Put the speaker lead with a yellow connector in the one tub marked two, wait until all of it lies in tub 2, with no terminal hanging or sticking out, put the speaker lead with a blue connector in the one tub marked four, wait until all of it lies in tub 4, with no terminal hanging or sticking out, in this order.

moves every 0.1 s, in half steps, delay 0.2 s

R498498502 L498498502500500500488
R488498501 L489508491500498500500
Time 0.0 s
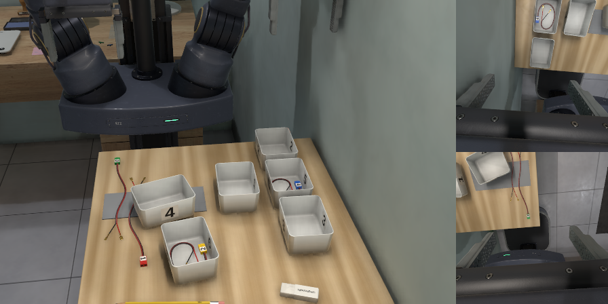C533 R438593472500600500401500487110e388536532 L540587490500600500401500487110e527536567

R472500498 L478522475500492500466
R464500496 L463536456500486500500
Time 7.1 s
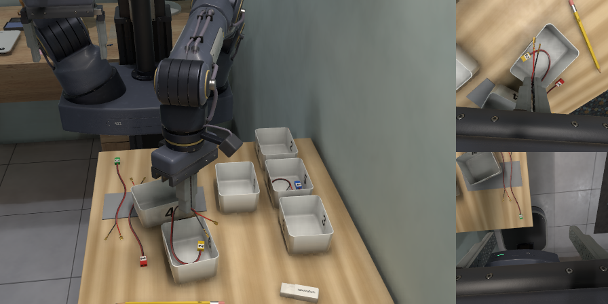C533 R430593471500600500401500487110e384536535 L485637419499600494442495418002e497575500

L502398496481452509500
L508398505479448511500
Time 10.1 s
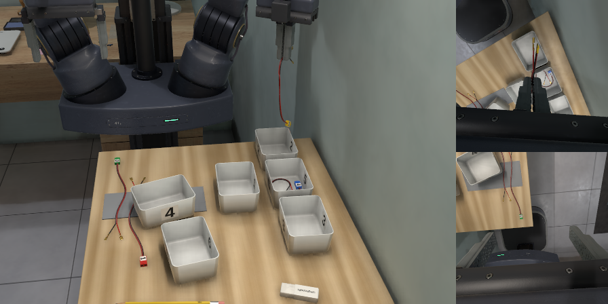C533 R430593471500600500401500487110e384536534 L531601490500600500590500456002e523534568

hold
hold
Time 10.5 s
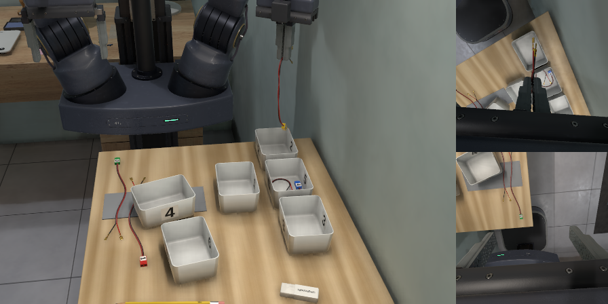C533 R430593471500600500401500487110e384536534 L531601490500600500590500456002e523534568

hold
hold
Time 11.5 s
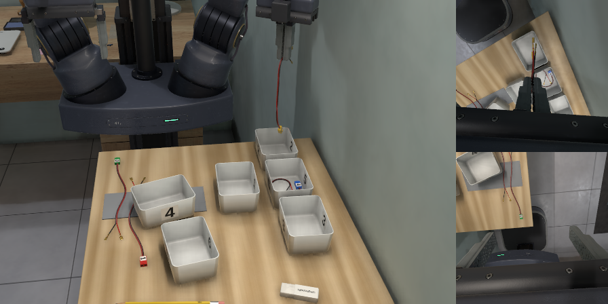C533 R430593471500600500401500487110e384536534 L531601490500600500590500456002e523534568

L500550506500504500500
L501568508500510500500
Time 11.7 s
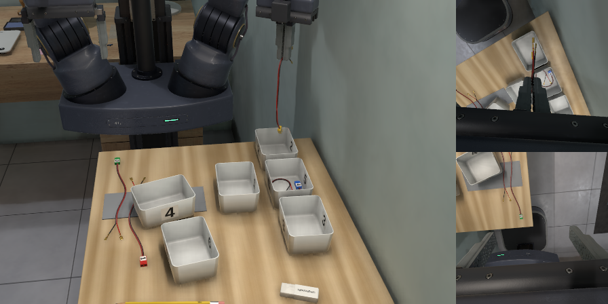C533 R430593471500600500401500487110e384536534 L531601490500600500590500456002e523534568

L501570508500520500500
L500564506500540500500
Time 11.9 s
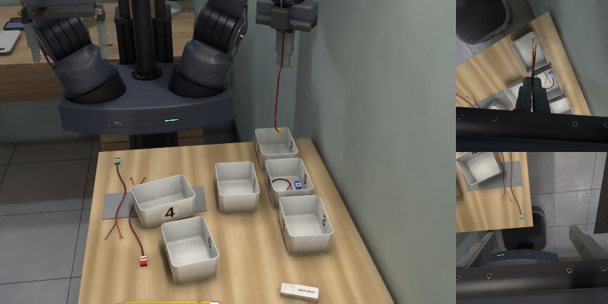C533 R430593471500600500401500487110e384536534 L531606491500600500589500455002e523534567

L502552502500558500500
L502548502498568500500
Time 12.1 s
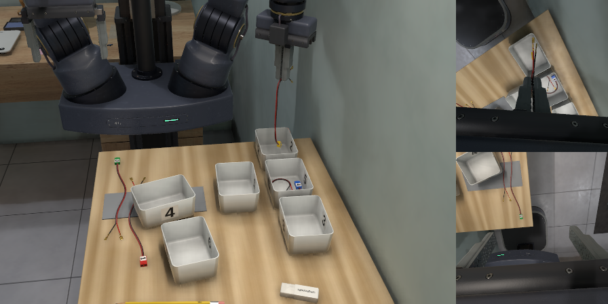C533 R430593471500600500401500487110e384536534 L531614491500600500586500449002e523534566

L502546502498572502500
L502542504500570500500
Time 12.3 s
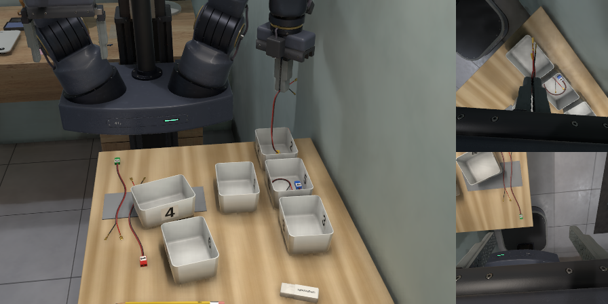C533 R430593471500600500401500487110e384536534 L532620491501600501573500432002e523534564

L502538504500570500500
L502534504500572500500
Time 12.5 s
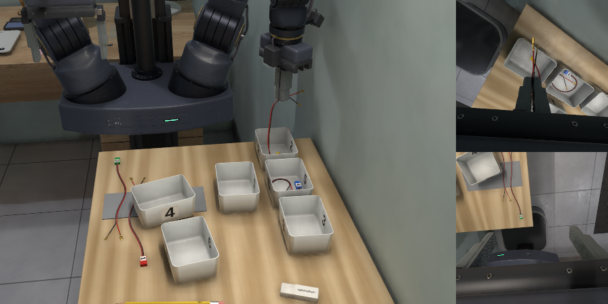C533 R430593471500600500401500487110e384536535 L532626491500600500552500415002e523535562

L502530506500570500500
L503526508500570500500
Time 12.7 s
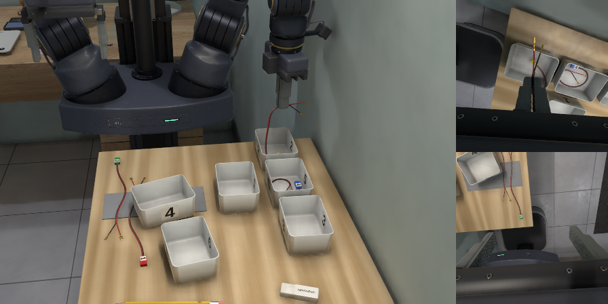C533 R430593471500600500401500487110e384536535 L532630492500600500528500404002e524535561

L501526508500570500500
L501526508500570500500
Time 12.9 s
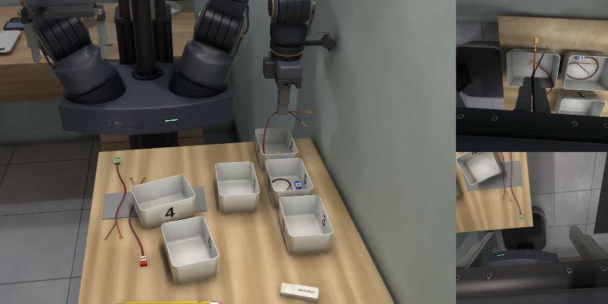C533 R430593471500600500401500487110e384536535 L533634492500600500502500400002e524536559

L501524508500570500500
L501526508500570500500
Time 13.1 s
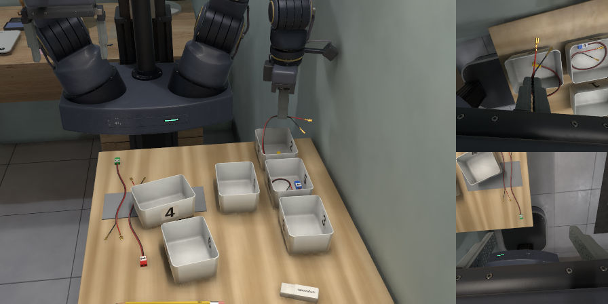C533 R430593471500600500401500487110e384536535 L533637493500600500475500403002e525536558

L499524508500568500500
L499526508500570500500
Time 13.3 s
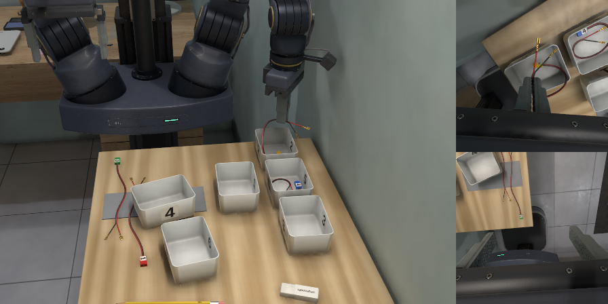C533 R430593471500600500401500487110e384536535 L533640493500600500450500413002e525536557

L499526508498570500500
L499528508498562500500
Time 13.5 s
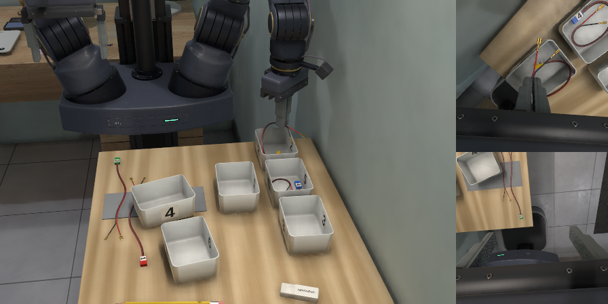C533 R430593471500600500401500487110e384536535 L533643494500600500430500429002e526537556

L497532508500554500500
L498538506500546500500
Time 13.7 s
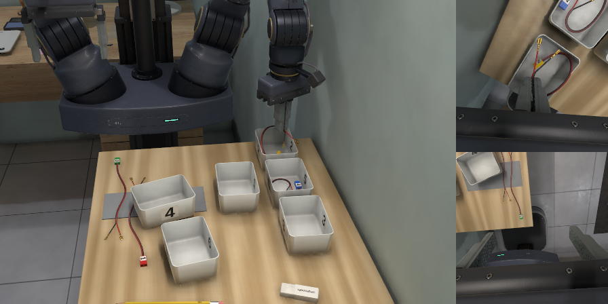C533 R430593471500600500401500487110e384536535 L533646495500600500413500450002e527538555

L498542506500540500500
L498540506500534500500
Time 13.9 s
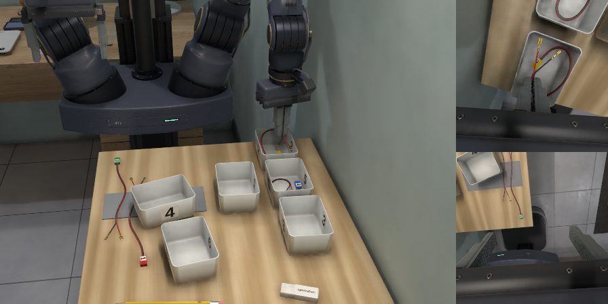C533 R430593471500600500401500487110e384536535 L533650496500600500405500470002e528538554

L498530504500524500500
L496516502500514500500
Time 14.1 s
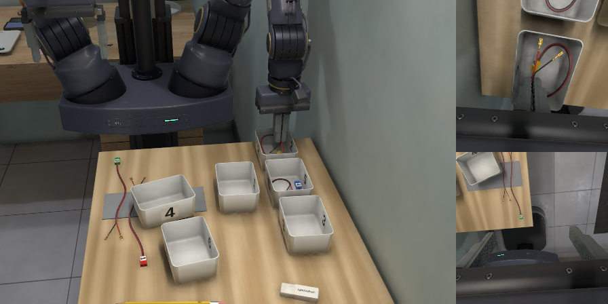C533 R430593471500600500401500487110e384536535 L533655496500600500401500485002e529540551

L498506502
hold
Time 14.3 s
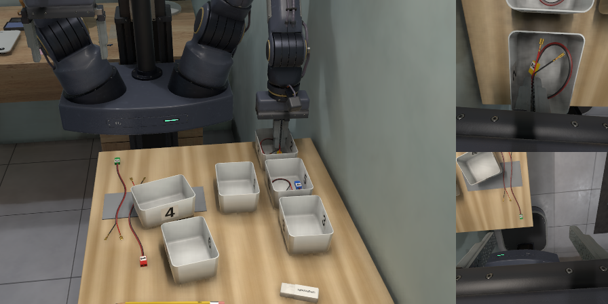C533 R430593471500600500401500487110e384536535 L533658496500600500400500495002e530541548

hold
hold
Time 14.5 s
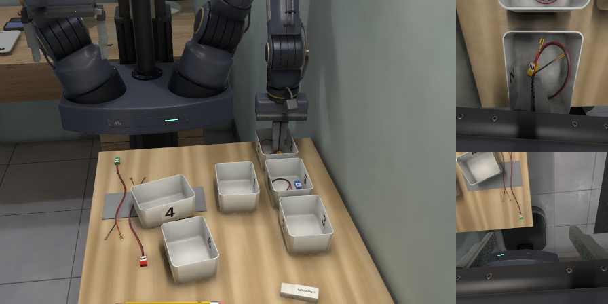C533 R430593471500600500401500487110e384535535 L532659496500600500400500498002e530541548

hold
hold
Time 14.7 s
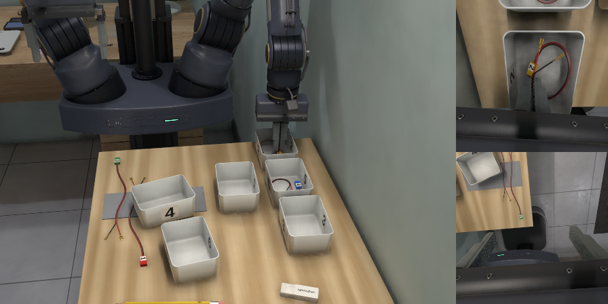C533 R430593471500600500401500487110e384536535 L533659496500600500400500498002e530541547

L500498502500500500514
L498498502500500500510
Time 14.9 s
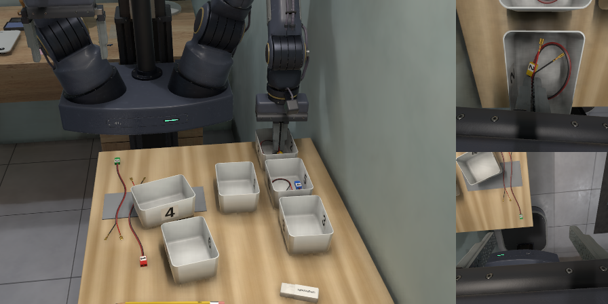C533 R430593471500600500401500487110e384536535 L533659496500600500400500497002e530541547

hold
hold
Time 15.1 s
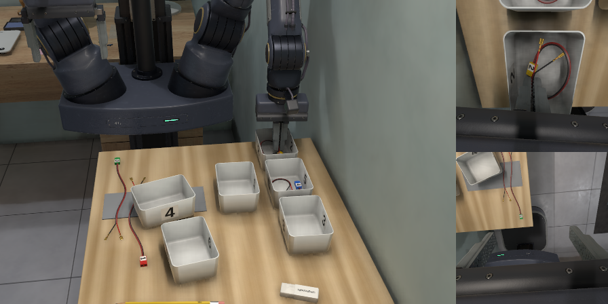C533 R430593471500600500401500487110e384536535 L533659496500600500400500497002e530541547

hold
L500484502
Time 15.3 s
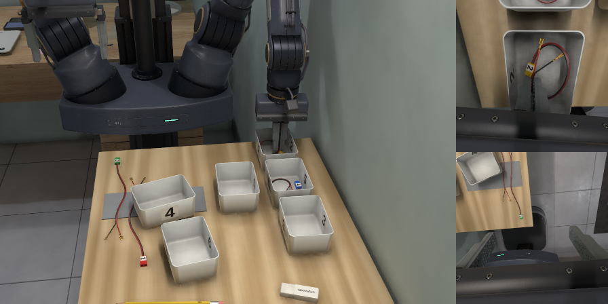C533 R430593471500600500401500487110e384536535 L532659496500600500400500497009e530541548

L500460502
L500440502
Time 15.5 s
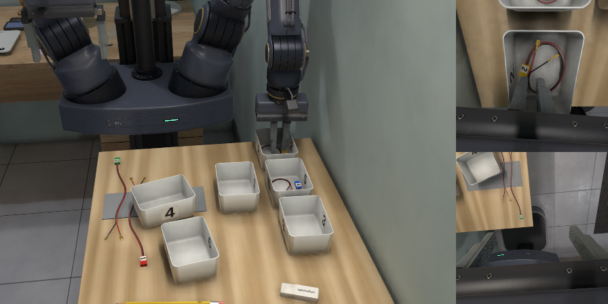C533 R430593471500600500401500487110e384536535 L532659496500600500400500497012e530541548

L498428500
L498436500
